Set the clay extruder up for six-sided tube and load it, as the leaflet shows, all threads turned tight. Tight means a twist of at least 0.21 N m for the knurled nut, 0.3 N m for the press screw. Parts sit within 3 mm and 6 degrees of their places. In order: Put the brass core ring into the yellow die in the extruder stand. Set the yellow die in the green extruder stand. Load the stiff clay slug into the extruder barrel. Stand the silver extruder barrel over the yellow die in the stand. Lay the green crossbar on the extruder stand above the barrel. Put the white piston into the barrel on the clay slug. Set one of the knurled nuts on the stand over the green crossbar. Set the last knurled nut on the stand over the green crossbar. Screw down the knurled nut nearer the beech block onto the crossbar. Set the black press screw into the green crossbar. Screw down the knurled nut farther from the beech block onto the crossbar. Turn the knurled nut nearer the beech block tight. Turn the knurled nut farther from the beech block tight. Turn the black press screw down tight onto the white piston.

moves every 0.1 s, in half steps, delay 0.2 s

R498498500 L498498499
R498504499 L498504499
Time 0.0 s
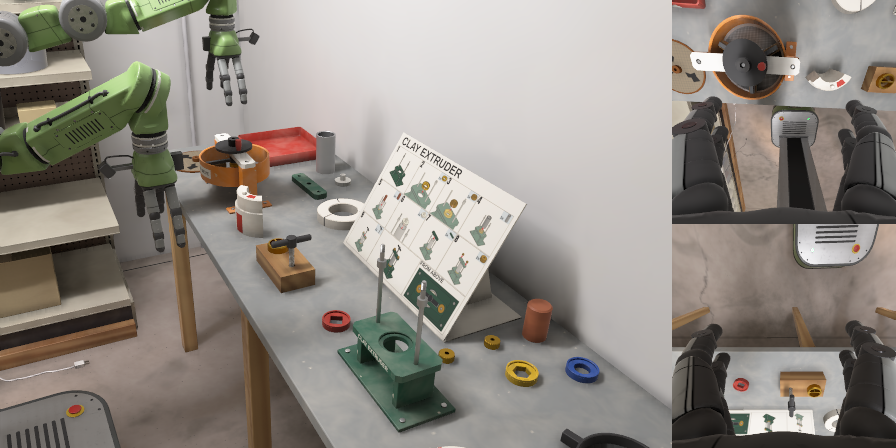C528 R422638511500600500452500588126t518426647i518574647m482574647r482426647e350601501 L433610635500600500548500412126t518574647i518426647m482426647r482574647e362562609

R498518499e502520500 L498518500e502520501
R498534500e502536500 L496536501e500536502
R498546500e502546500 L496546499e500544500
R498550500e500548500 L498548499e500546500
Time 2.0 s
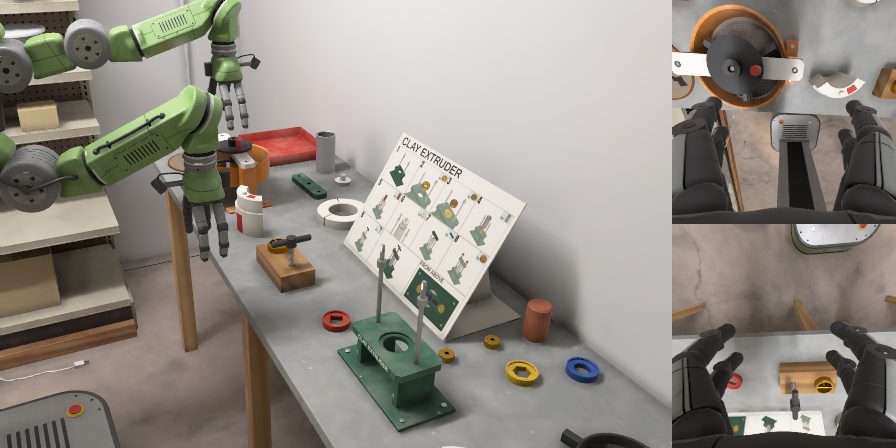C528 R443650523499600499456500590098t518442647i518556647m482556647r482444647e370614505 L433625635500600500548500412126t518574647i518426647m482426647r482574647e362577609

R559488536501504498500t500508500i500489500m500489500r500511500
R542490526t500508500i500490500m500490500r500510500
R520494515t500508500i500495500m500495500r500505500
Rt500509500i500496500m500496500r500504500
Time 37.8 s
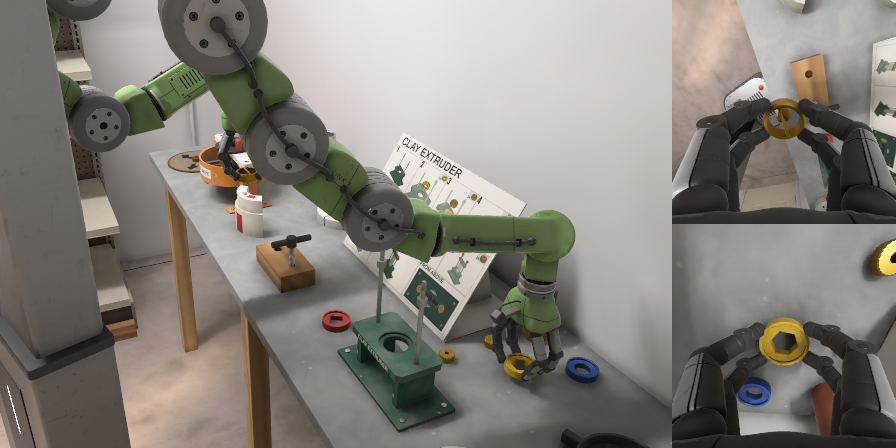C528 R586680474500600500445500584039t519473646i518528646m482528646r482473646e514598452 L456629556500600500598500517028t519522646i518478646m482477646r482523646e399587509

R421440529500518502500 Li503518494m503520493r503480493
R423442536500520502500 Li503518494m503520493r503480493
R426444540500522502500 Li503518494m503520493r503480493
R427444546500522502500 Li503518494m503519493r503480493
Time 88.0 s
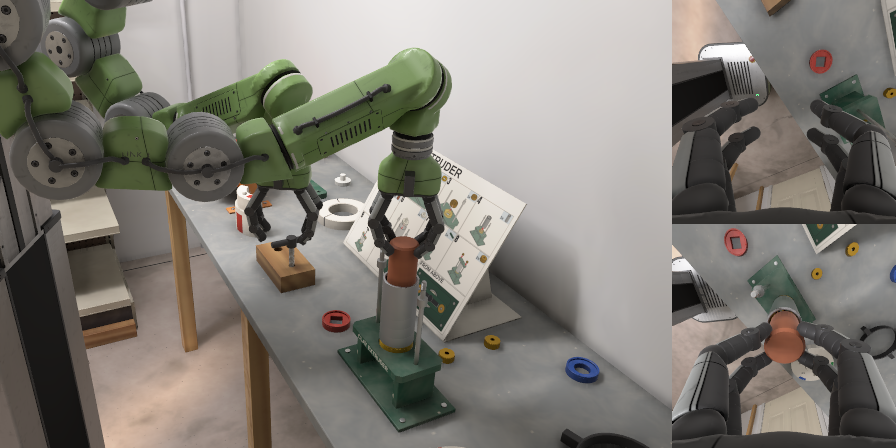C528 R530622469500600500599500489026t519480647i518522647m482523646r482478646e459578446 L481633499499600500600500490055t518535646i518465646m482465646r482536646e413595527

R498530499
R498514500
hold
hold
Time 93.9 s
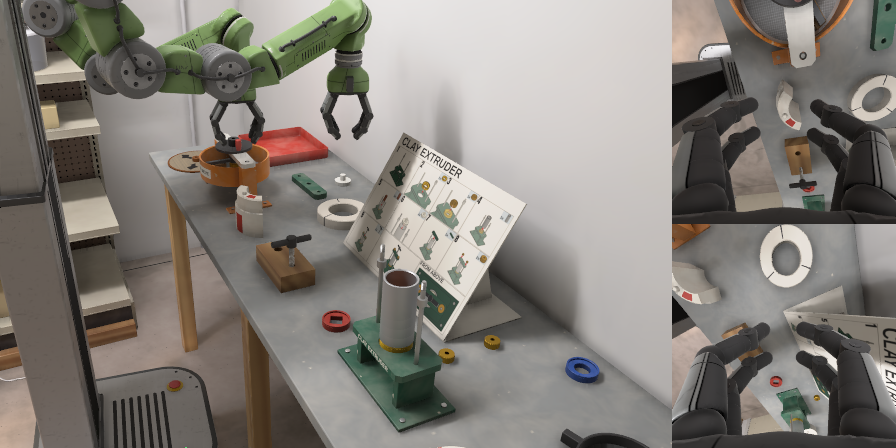C528 R507620601500600500599500510027t519478646i518521646m482522646r482478646e445578558 L441633621500600499596501528055t518535646i518465646m482465646r482536646e368595621

B502510506
B503508505
B507516510
B512529518
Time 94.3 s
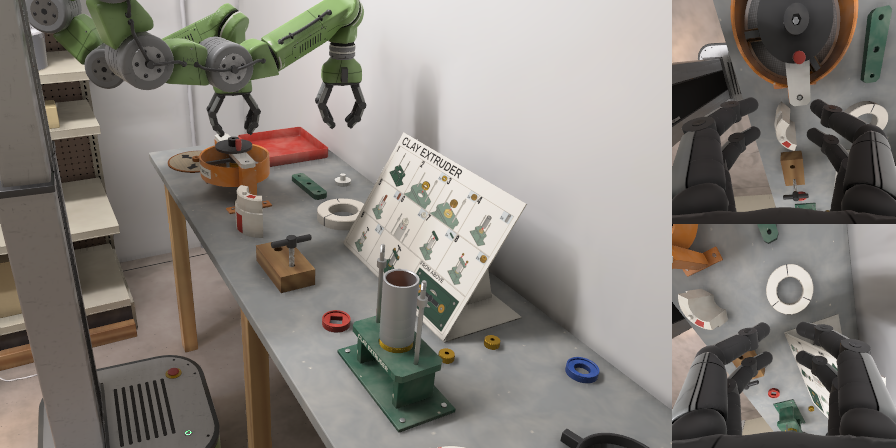C528 R504620617500600500599500514027t519478646i518521646m482522646r482478646e443578572 L437633635500600499595500532055t518535646i518465646m482465646r482536646e364595632

B516540525
B520549530
B522553533
B521554533
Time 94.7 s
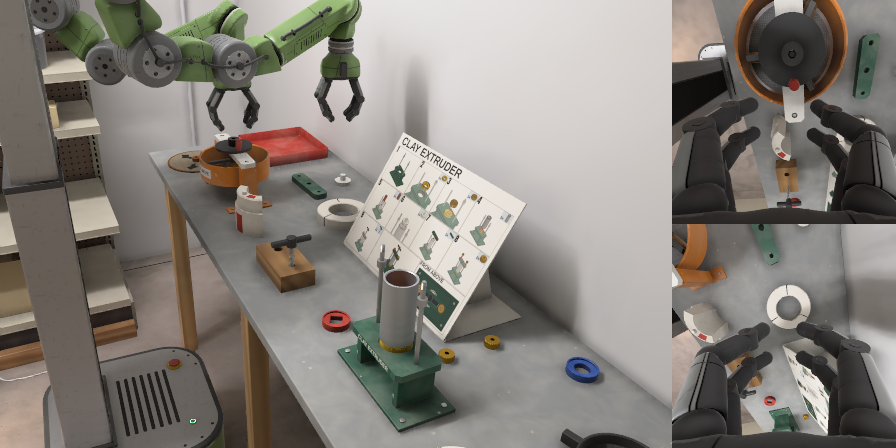C528 R502620633500600501598500519027t519478646i518521646m482522646r482478646e444578589 L435632647500600501593500537055t518535646i518465646m482465646r482536646e361595644

R498498492500502500500 B519550531
B517544527
B514534522
B509523515
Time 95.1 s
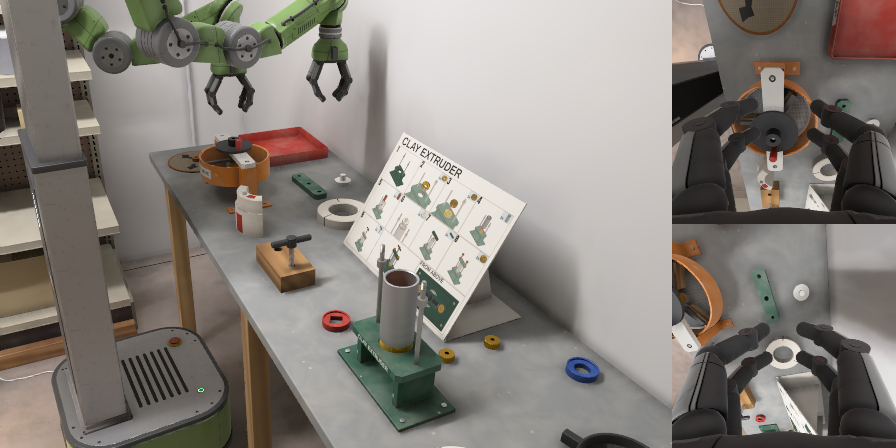C528 R494620676500600499596500529027t519478646i518521646m482522646r482478646e441578621 L426633683500600499589501546055t518535646i518465646m482465646r482536646e354595668

B504510507
hold
hold
hold
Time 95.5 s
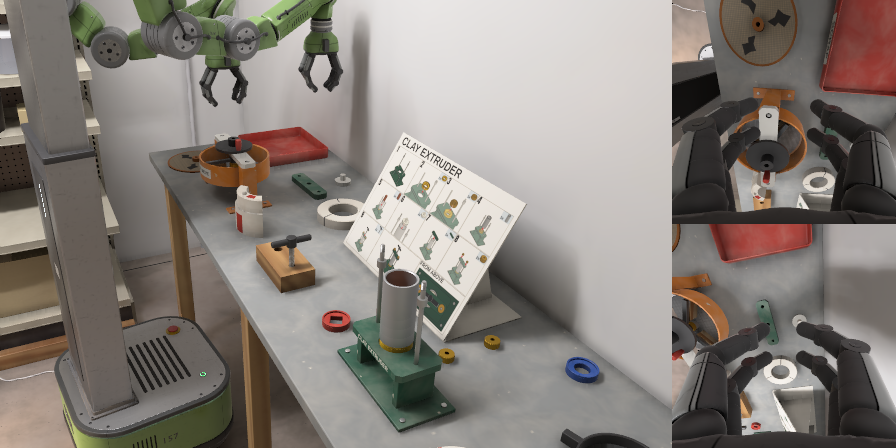C528 R489620693500600499594500533027t519478646i518521646m482522646r482478646e439578637 L420633697500600499587501550055t518535646i518465646m482465646r482536646e349595680

hold
hold
hold
hold
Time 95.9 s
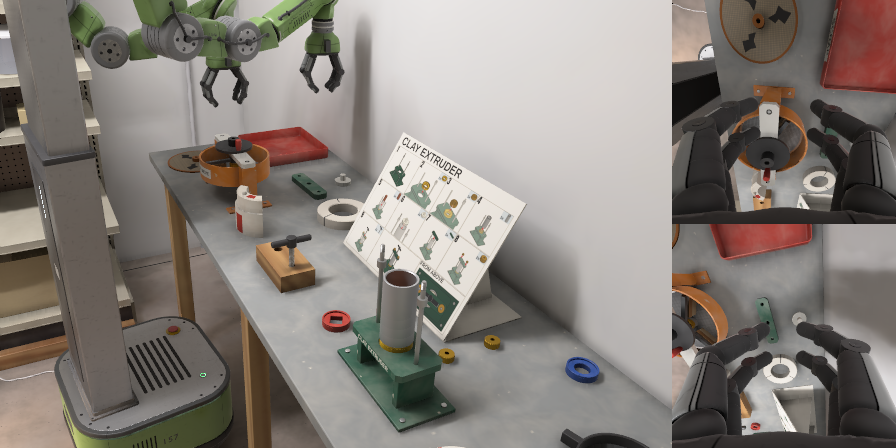C528 R490620690500600500594500533027t519478646i518521646m482522646r482478646e439578637 L421632694500600500587500550055t518535646i518465646m482465646r482536646e350595679

R499498496
hold
hold
R498506499e502508501 L500506498e502508501
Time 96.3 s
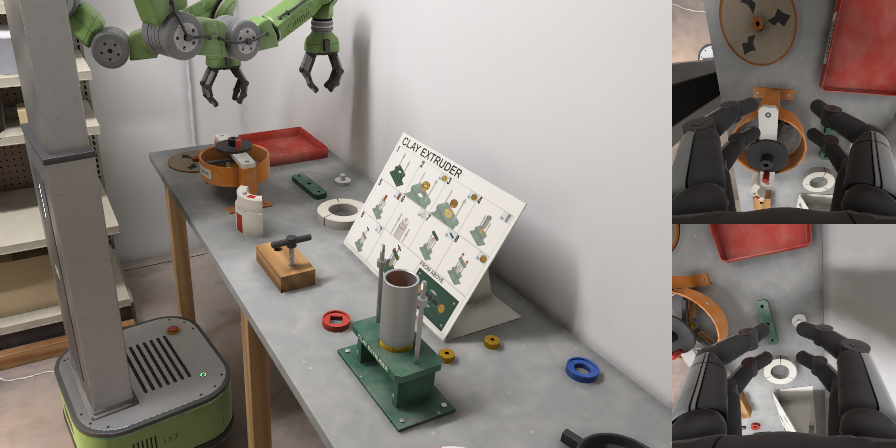C528 R490620692500600500594500533027t519478646i518521646m482522646r482478646e439578637 L421633696500600499587501550055t518535646i518465646m482465646r482536646e350595679

R498522500e502522501 L498522500e502524501
R498538500e500536502 L498538500e502538500
R498546500e500546500 L498548500e500546500
R498548499e500548500 L500550498e500548500
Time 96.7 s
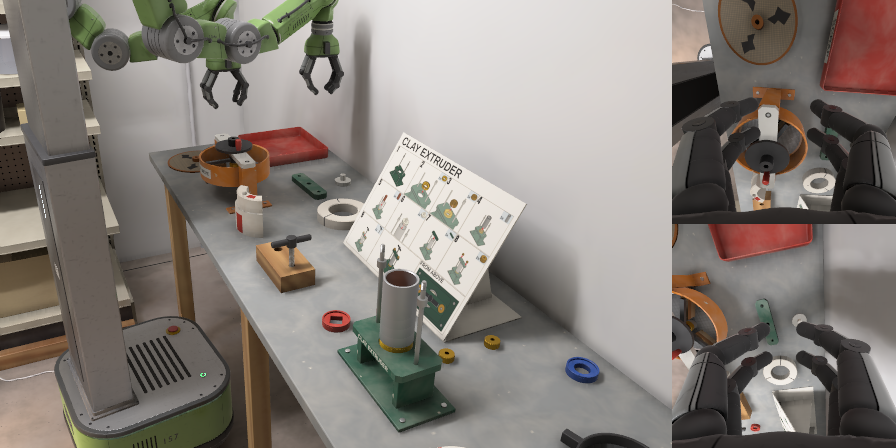C528 R490622691500600500594500533027t519478646i518521646m482522646r482478646e439580637 L421635695500600500587500550055t518535646i518465646m482465646r482536646e350597679

R500540498e502544501 L500542498e502544500
R499528496e502534501 L497528497e502534501
L498512499
R498500499
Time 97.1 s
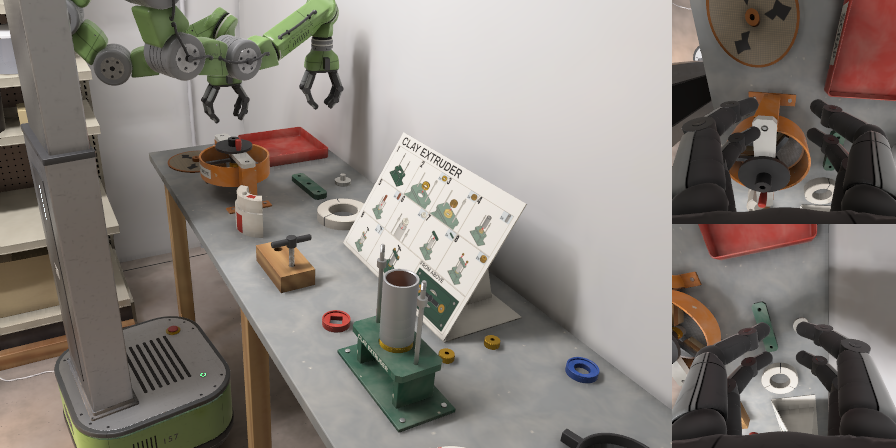C528 R490633692500600500594500533027t519478646i518521646m482522646r482478646e439590637 L421646696500600499587501550055t518535646i518465646m482465646r482536646e350607679

hold
hold
hold
R510520489
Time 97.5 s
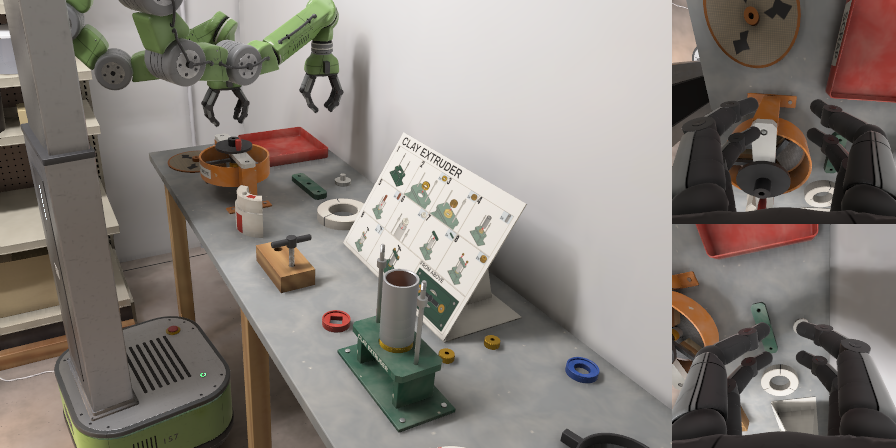C528 R490634692500600500594500533027t519478646i518521646m482522646r482478646e439592637 L421647696500600499587501550055t518535646i518465646m482465646r482536646e350609679

R522542480
R530558472
R537568468
R540576463
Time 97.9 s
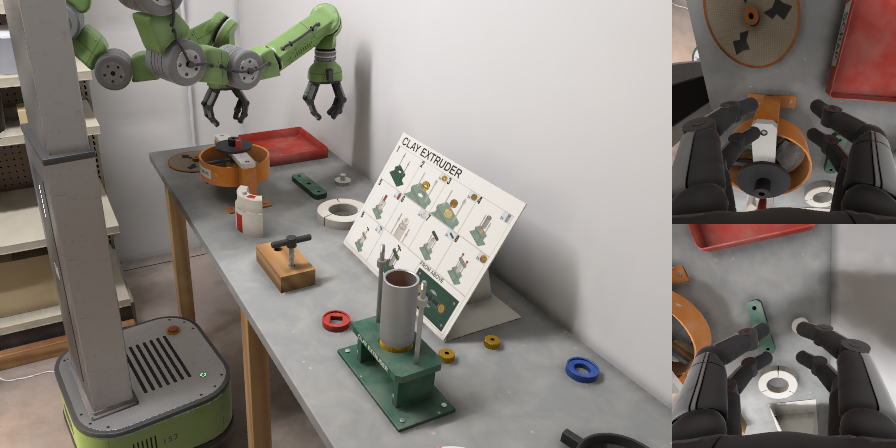C528 R493641689500600500594500533027t519478646i518521646m482522646r482478646e440595636 L421647696500600499587500550055t518535646i518465646m482465646r482536646e350609679

R540576463
R539572465
R535570468
R528556474
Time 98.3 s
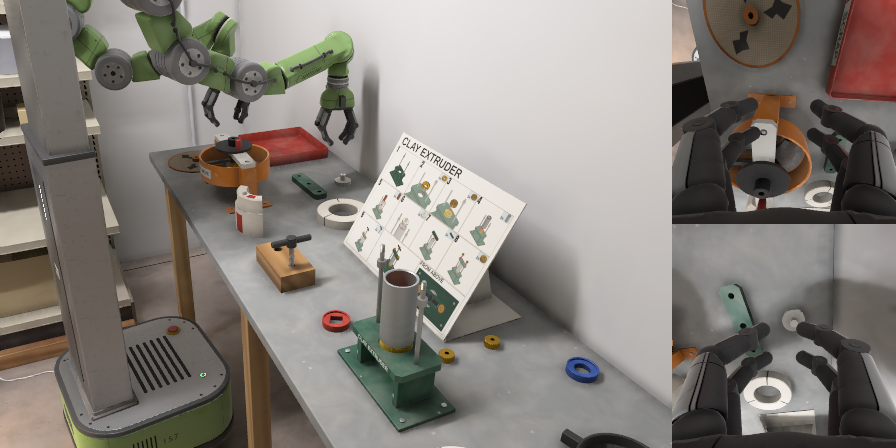C528 R502657681499600500594501533027t519478646i518521646m482522646r482478646e443601632 L421647696500600499587500550055t518535646i518465646m482465646r482536646e350609679

R520538480
R510520489
L498498499
hold
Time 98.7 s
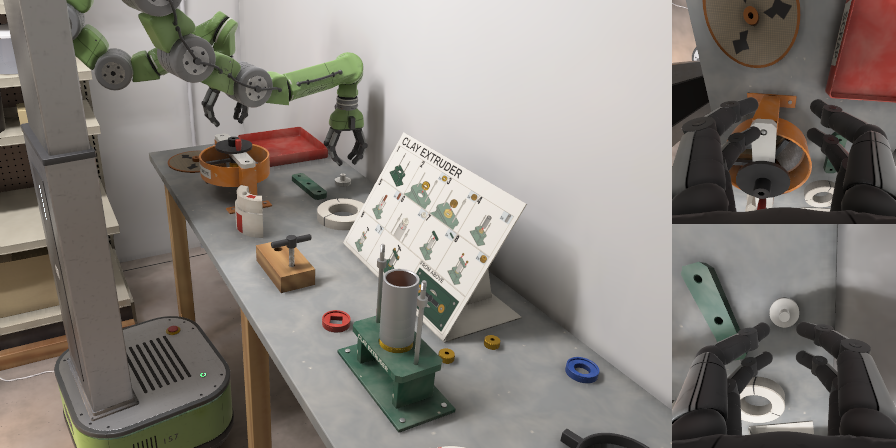C528 R508668676499600500594501533027t519478646i518521646m482522646r482478646e446603630 L421647696500600499587500550055t518535646i518465646m482465646r482536646e350609679

hold
hold
hold
hold
R498498500
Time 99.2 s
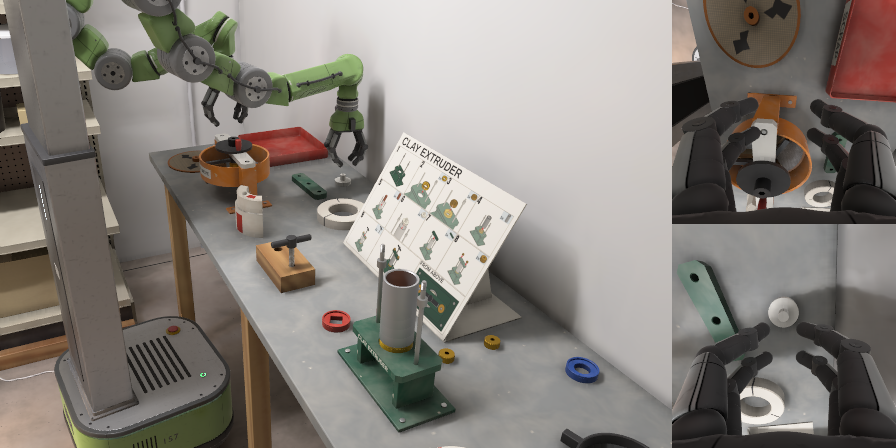C528 R508669677500600500594500533027t519478646i518521646m482522646r482478646e446604630 L421647696500600499587500550055t518535646i518465646m482465646r482536646e350609679

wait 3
R498516499
R497534497
R497546497
R498550499t500502500i500498500m500498500r500502500
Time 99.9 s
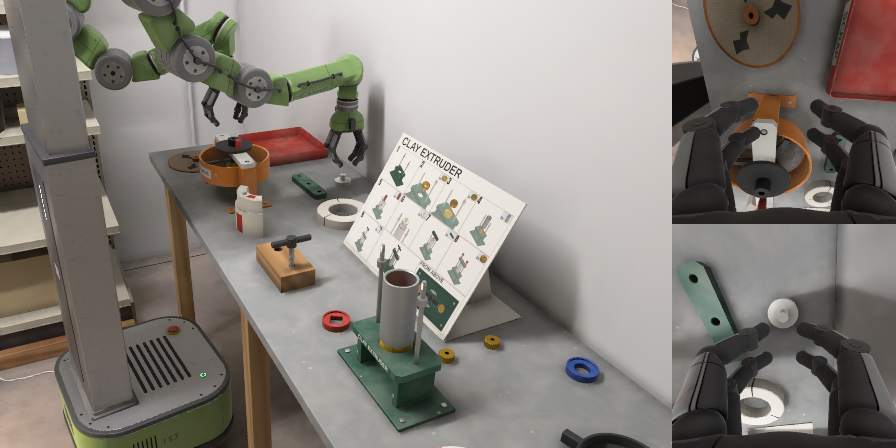C528 R508670677500600500594500533027t519478646i518521646m482522646r482478646e446604630 L421647696500600499587500550055t518535646i518465646m482465646r482536646e350609679

R500540498t500504500i500495500m500495500r500505500
R498528499t500504500
R498512499t500504500i500495500m500495500r500505500
Rt500504500i500495500m500495500r500505500
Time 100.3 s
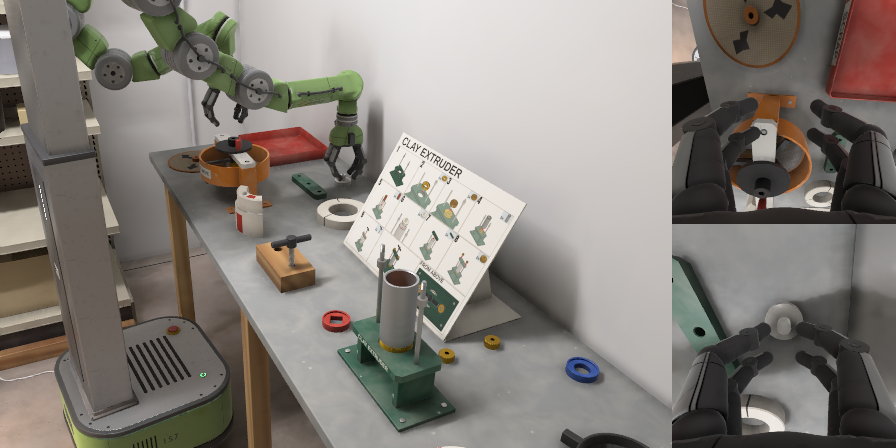C528 R508680676500600500594501533024t519480646i518520646m482520646r482480646e447605631 L421647696500600499587500550055t518535646i518465646m482465646r482536646e350609679

Rt500504500i500495500m500495500r500505500
Rt500504500i500495500m500495500r500505500
Rt500499500i500501500m500495500r500505500
Rt500499500m500495500r500505500
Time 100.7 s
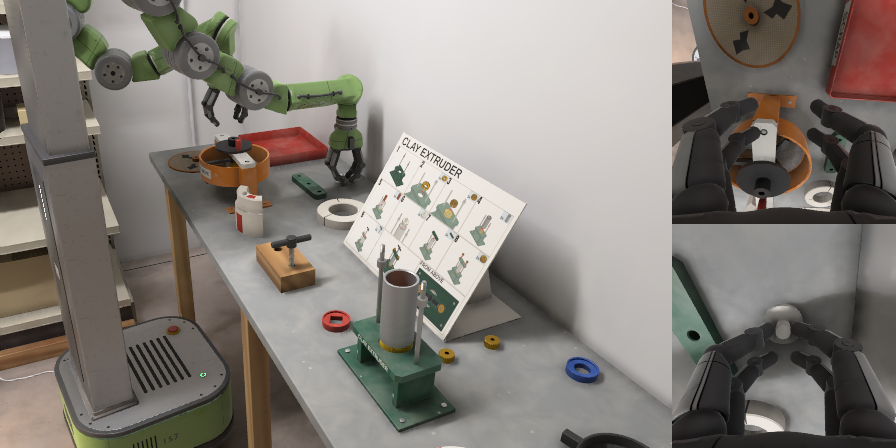C528 R508682676500600500594500533014t519484646i518514647m482514647r482486647e447605630 L421647696500600499587500550055t518535646i518465646m482465646r482536646e350609679

R500496500m500495500r500505500 L502498500t500498500i500502500m500502500r500498500
R500480498m500495500r500505500 L520488505t500496499i500506499m500506499r500494499
R502458491500498500500t500501500i500498500m500499500r500501500e500500498 L542480512t500499500i500502500m500502500r500498500e544472511
R506438476500492500500t500506498i500491497m500494497r500506497 L570488517t500495499i500507499m500507499r500493499
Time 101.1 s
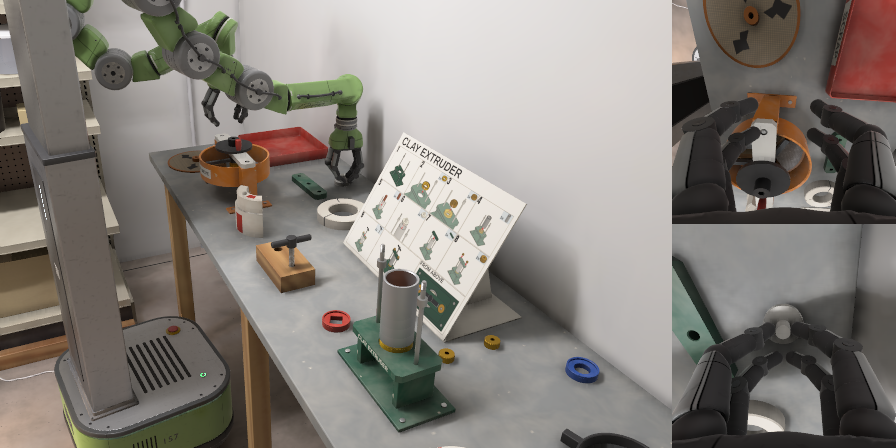C528 R508682676500600500594500533016t519484647i518515647m482509647r482491647e447605631 L421647696500600499587500550054t518535646i518465646m482465646r482535646e350609679

R510424460500488500500t500503500i500498500m500497500r500503500 L593502517t500501501i500498501m500498501r500501501
R514420449500486500500t500505500i500495500m500497500r500503500 L601514509
R517418446498484500500t500503501e503496487 L602520496e588488514
R516420442499484502500t500504500i500496500 L599528483r500502500
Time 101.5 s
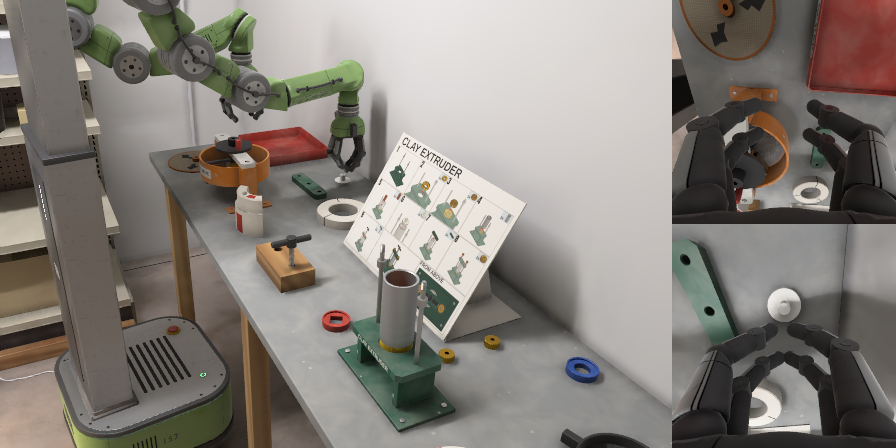C528 R509669672501600500593499538007t519488646i518510645m482506646r482493646e446606627 L436645699499600499587501550045t518531646i518470646m482470646r482530646e364605683

R516420440499484502500t500505500i500495500 L596532471
R516420440498482500500t500505500i500495500 L588534459
R518420440498482500500t500501499i500498499m500495498r500505498 L581538446
R517422438499482502500t500506497i500491496m500488495r500512495 L572542436
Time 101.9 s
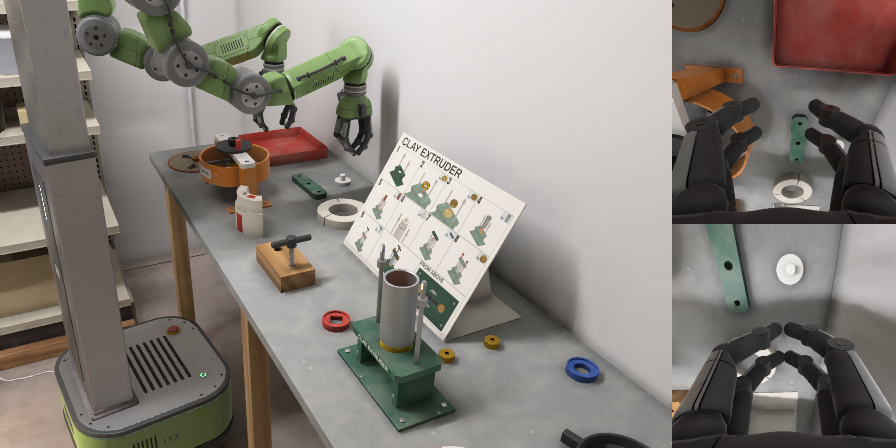C528 R513652660500600501587499548000t519492646i518508646m482507647r482493648e447604622 L458652696498600499587502550051t518533647i518467647m482467647r482533646e384603685

R517422438499482502500t500504498i500494497m500492497r500508497 L564542428499498496500
R517424436498482500500i500495498 L555546424
R517424436498482500500 L545548426
R515426438498482500500t500503499m500493497r500507497 L529546445
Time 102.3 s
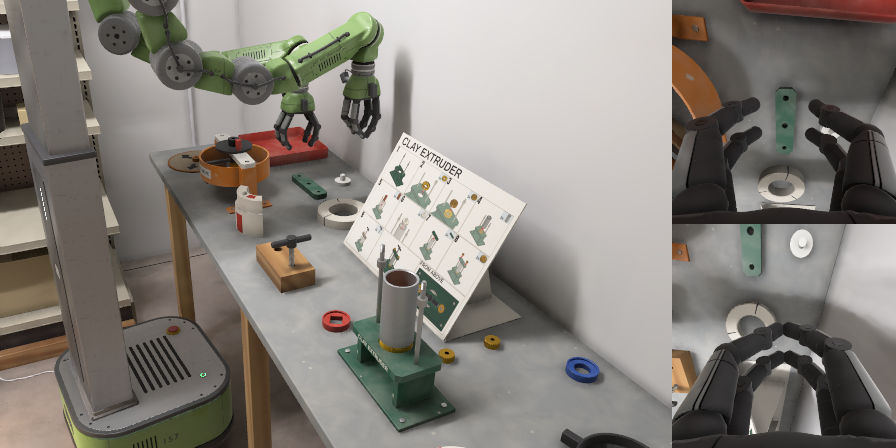C528 R517635647500600501580499560000t519493646i518506646m482506647r482494647e449596617 L475661683498600499586502550051t518533647i518467647m482467647r482534646e398602681

R515428445498482500500 L516538465
R509442456498486500500i500496498m500494497 L504524483
R507458469500490500500r500506497
R502478483
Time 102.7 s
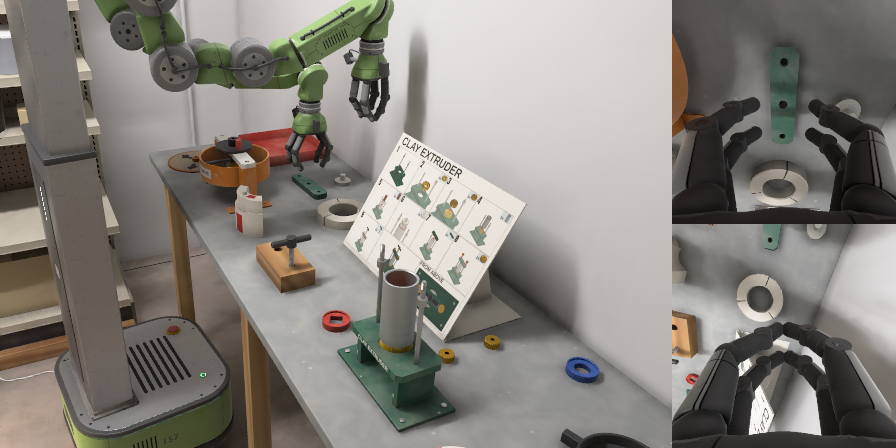C528 R522619633500600500571500571000t519493647i518506646m482506647r482494647e452584612 L482671671499600499586501551051t518533647i518466647m482466647r482534646e406600676

Re493452498
R498498499498500500500 L498498500
R498498500
Rm500495497
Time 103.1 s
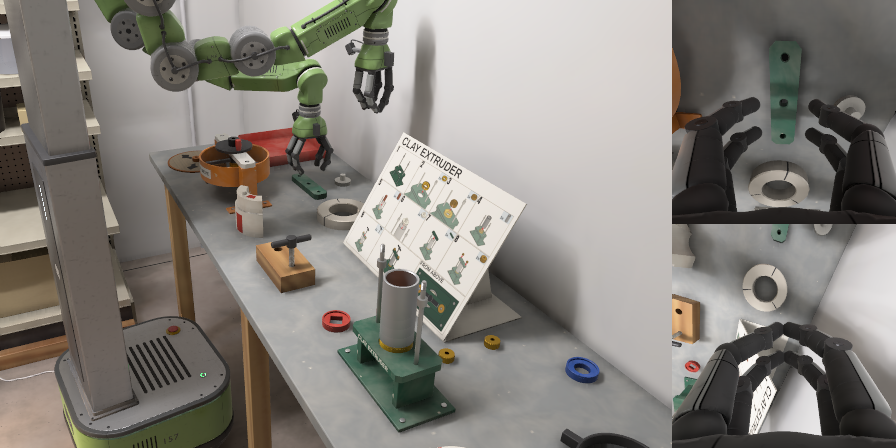C528 R523614629500600501568499574000t519493646i518506646m482506647r482494647e453579610 L482672670500600499586501551051t518533647i518466647m482466647r482534646e406601675

Rr500505497
hold
R494498501 L497498503
R494498501t500502499
R494498501m500495498 L497498503
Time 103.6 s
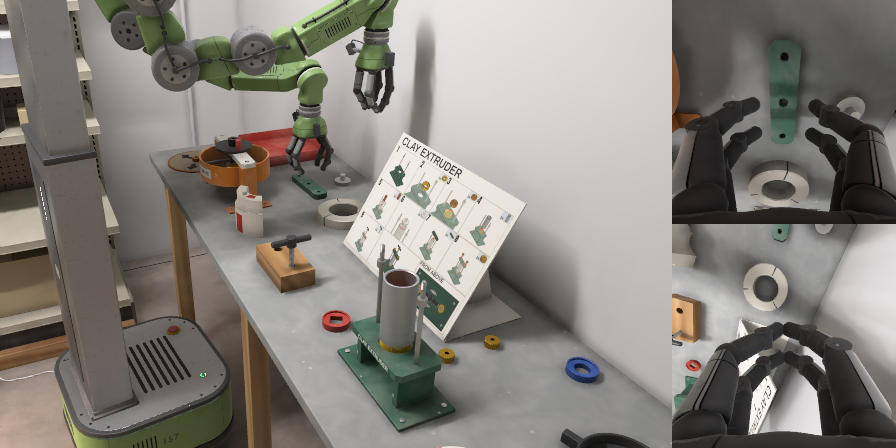C528 R523614629500600500568500574000t519493646i518506646m482506646r482494647e453579610 L483672670500600499586501550051t518533647i518466647m482466647r482534646e406601675

hold
hold
Rm500496498
Rr500504498 L496506499
L496524499
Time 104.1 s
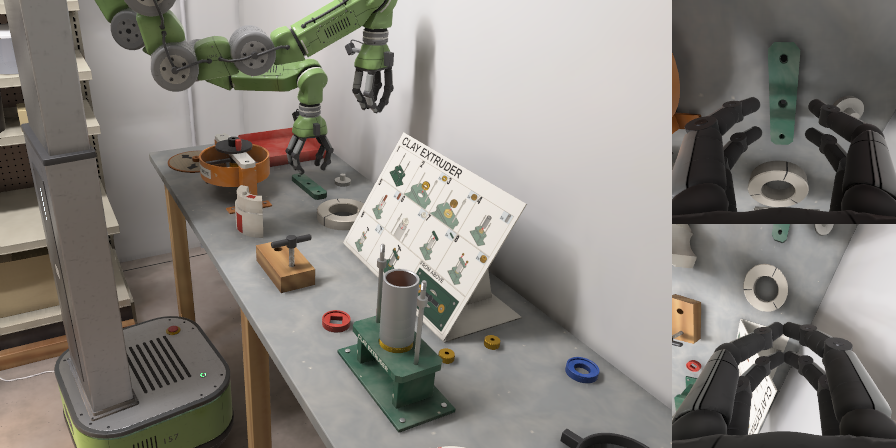C528 R523614629500600500568500574000t519493646i518506646m482506646r482494646e452579610 L482672671500600499586501550051t518533647i518466647m482466647r482534646e406601676

Ri500496498 L496540499
L496550499
L494546500t500495500i500506500m500505500r500495500
L496534501
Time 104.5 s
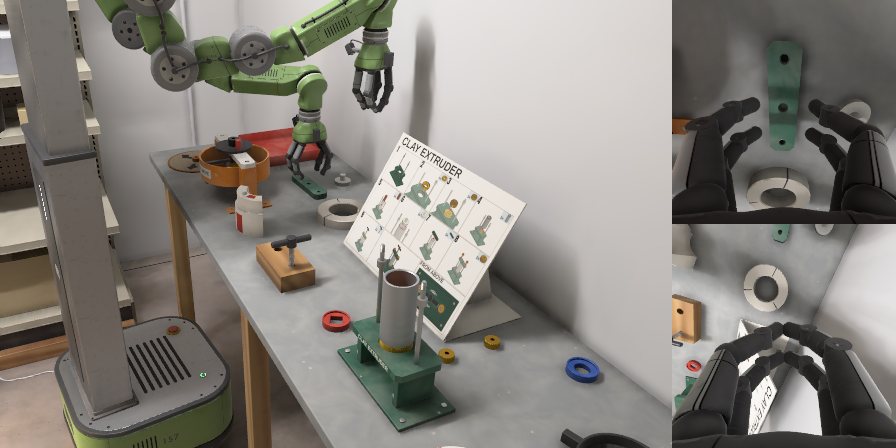C528 R523614629500600500568500574000t519493646i518506646m482506646r482494646e452579610 L482677670500600499586501550051t518533647i518466647m482466647r482534646e406601675

L498520500t500495500m500505500
Lt500494500i500506500m500506500r500495500
Lt500494500i500506500m500506500r500495500
Lt500494500i500502500m500506500r500495500
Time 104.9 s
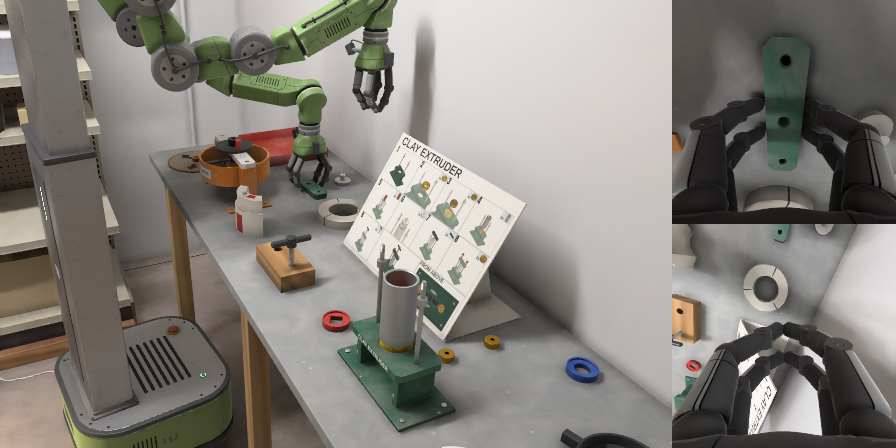C528 R523614629500600500568500574000t519493646i518506646m482506646r482494646e452579610 L482685670499600499586501551042t518529647i518471647m482471647r482529646e408601675

L496498501t500498499i500502499m500502499r500499500
Lt500490497i500515496m500514496r500488497
Rm500497498 Lt500481493i500528490m500526490r500476491
R494506510t500500499i500499499m500499499r500502499 L496486501t500475490i500535485m500534485r500467486
R489524523t500494500i500506500m500507500r500493500e496514509 L496464501e500500500
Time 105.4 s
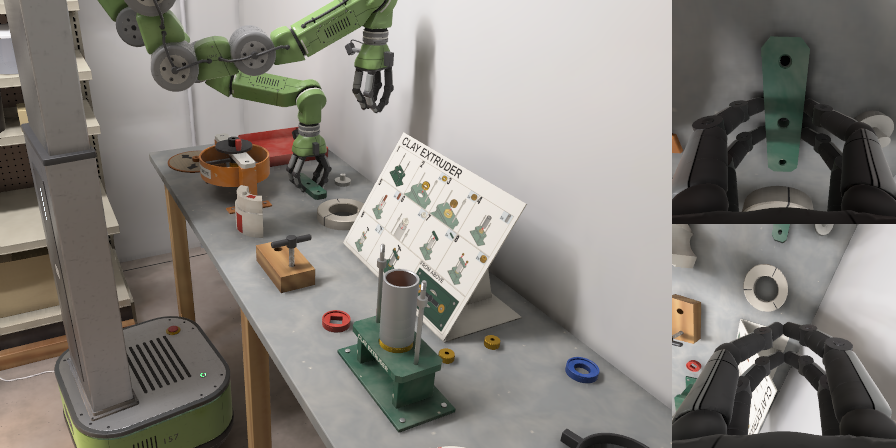C528 R523614629500600500568500574000t519493646i518506646m482506646r482494646e452579610 L482685670500600499586501550036t518526647i518474647m482474647r482526647e408601675

R486544541t500487500i500514501m500516501r500484501e491522515 L494436510502498500500e500498500
R481556554t500486501i500516501m500518501r500482501 L484414525500494500500
R479564561t500490500m500513500 L473406538500492500500
R479568563i500506500m500505500r500494500 L463410549500488500500
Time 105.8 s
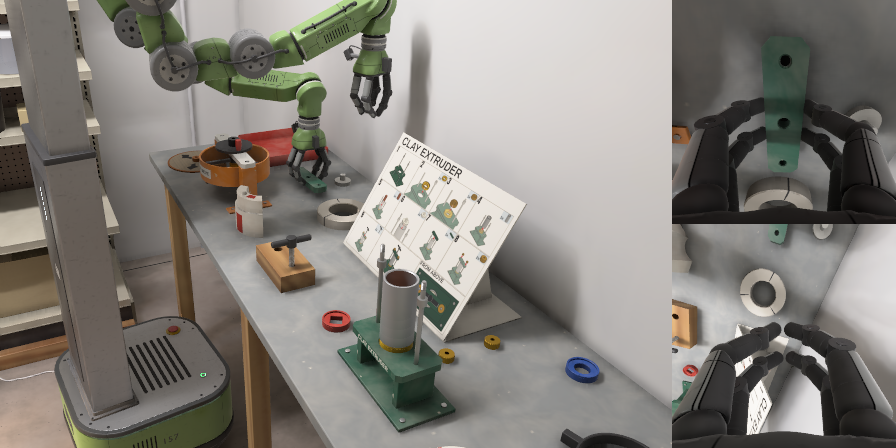C528 R522620634500600500568500574007t519488646i518511646m482512646r482488646e451581612 L482678671499600500586501551034t518525647i518475647m482475646r482525646e405602676

R479568563r500499500 L451416552500484500500
R479568561m500499500 L439424553500482502500
R481566563r500501500 L429432545500480502500
R481568563i500499500m500499500r500501500 L419438537500478502500
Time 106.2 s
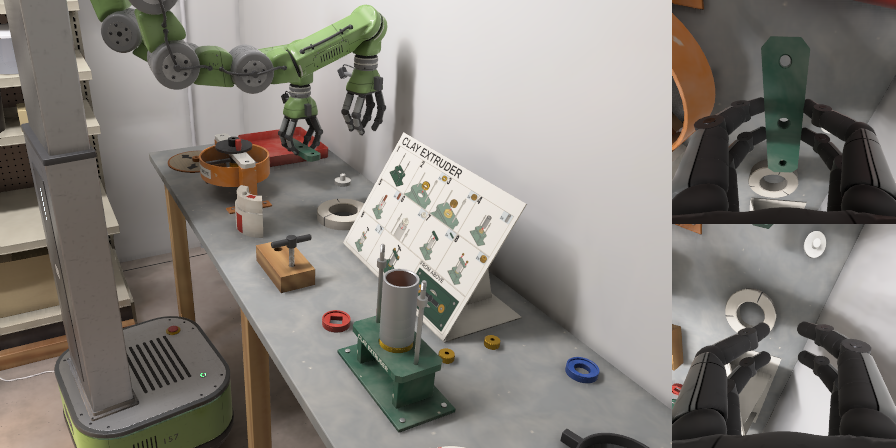C528 R518635647500600499568501574029t519478646i518522647m482524647r482476647e449592618 L474659681501600499581500558034t518525646i518475647m482475646r482525646e396604680

R479568563t500501500m500499500 L410444529500478502500
R479566563r500501500 L405450523500478502500
R479566561m500499500 L399456518499476504500
R480564559m500499500r500501500 L396460514499476504500
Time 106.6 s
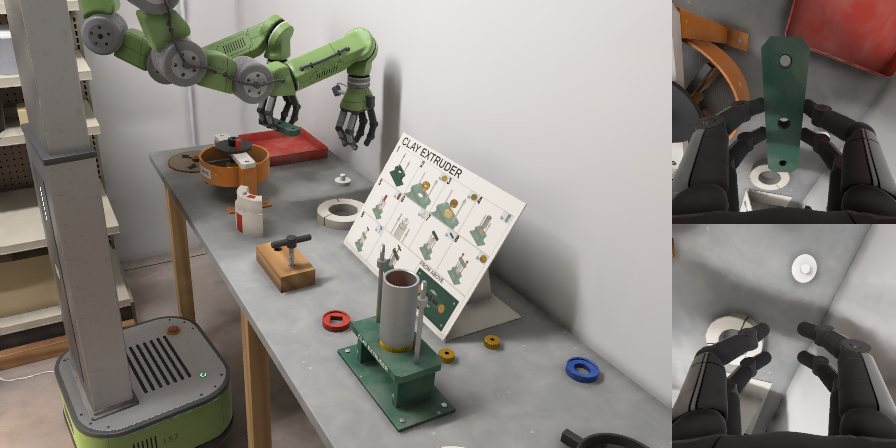C528 R514651661499600499568501574028t519478646i518522647m482523647r482477647e448599623 L457646689501600500571499570034t518525646i518475647m482475646r482525646e382605682

R484556552 L396466512500476502500
R490542540 L396474514500476502500
R492526525 L409482517501478504500
L432492516501482504500
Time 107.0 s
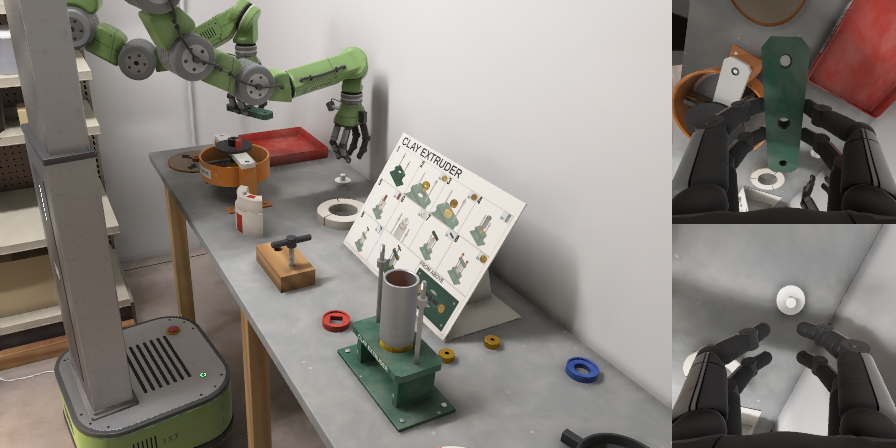C528 R510665674500600499568501574027t519479646i518521647m482522647r482478647e448602629 L435637692501600499557500582034t518525646i518475647m482475646r482525646e363602681

L457500511
L481502505500496502500
R500500498
hold
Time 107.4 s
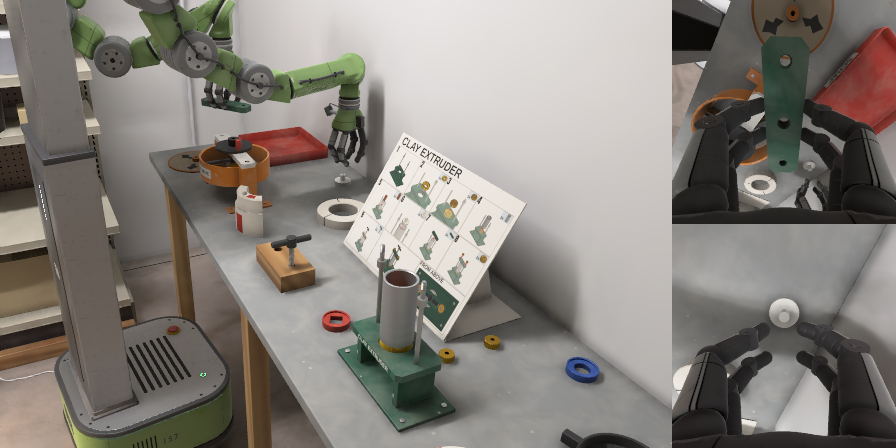C528 R509668678500600500568500574027t519479646i518521647m482522647r482478647e448602631 L420635696501600500547500588034t518525646i518475647m482475646r482525646e350601679

L498498500500500502500
hold
hold
hold
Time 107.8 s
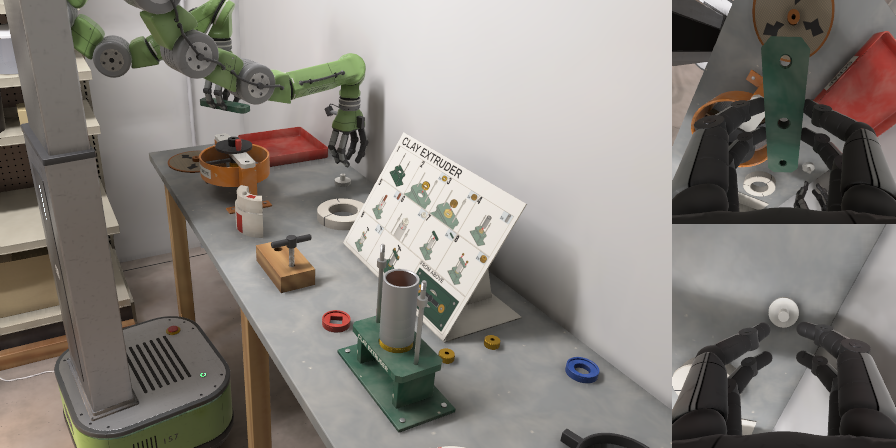C528 R509668678500600500568500574027t519479646i518521647m482522647r482478647e448602631 L420635696500600500546500589034t518525646i518475647m482475646r482525646e350600679

hold
R501498498e502500501 L499498496e496484499
Le496484499
R500498498 L500500498
hold
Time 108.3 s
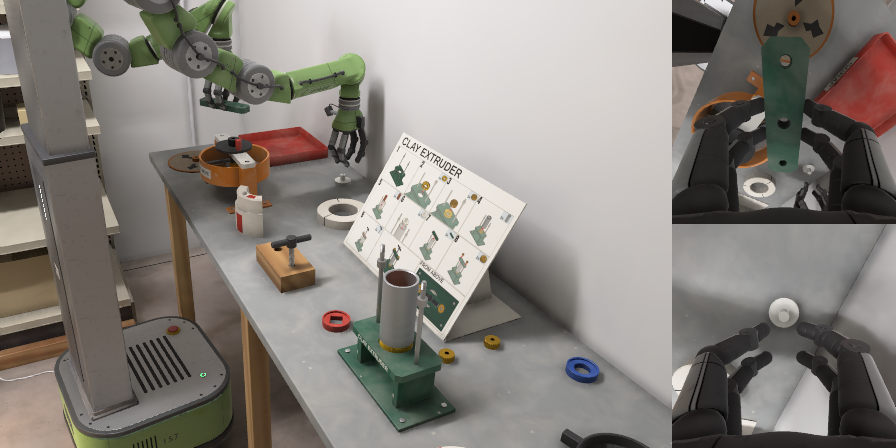C528 R509668677500600500568500574027t519479646i518521647m482522647r482478647e448602631 L420635696499600500546500589034t518525646i518475647m482475646r482525646e349599679

hold
R498514499e502514501 L498496499
R498534499
R498546499
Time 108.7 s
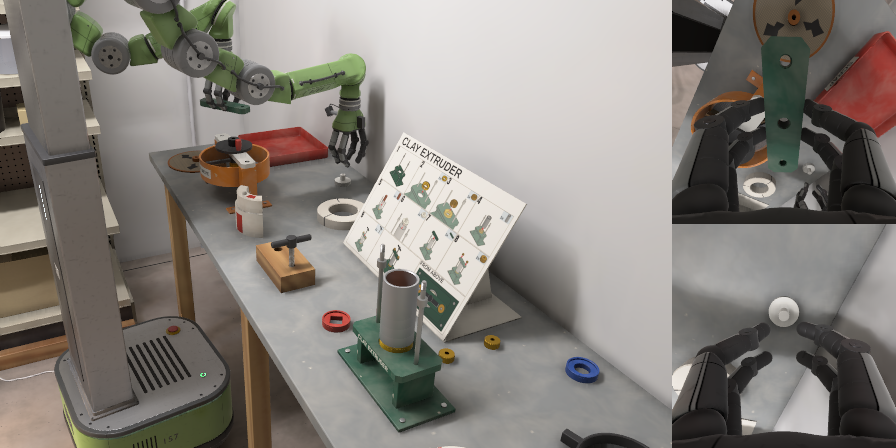C528 R510669677500600500568500574027t519479646i518521647m482522647r482478647e448602631 L420636696499600500546500589034t518525646i518475647m482475646r482525646e349598679

R498548500t500502500i500497500m500497500r500503500
R498542499t500504500i500495500m500495500r500506500
R498528499t500504500i500495500
R498514499t500504500i500495500m500495500r500506500
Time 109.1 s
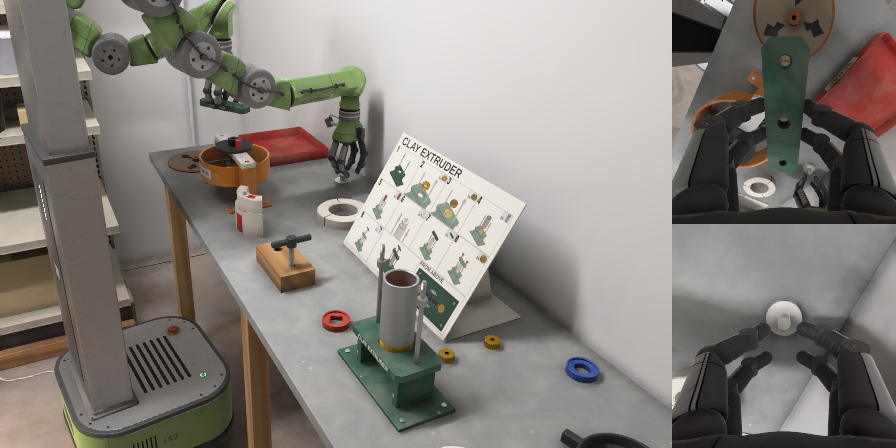C528 R510678677500600500568500574026t519479646i518521647m482521647r482478647e449604631 L420635696499600500546500589034t518525646i518475647m482475646r482525646e349599679

Rt500504500i500495500m500495500r500506500
Rt500504500i500495500m500495500r500506500 L498498499
Rt500504500i500495500m500495500r500506500
Rt500499500i500500499m500495500r500506500
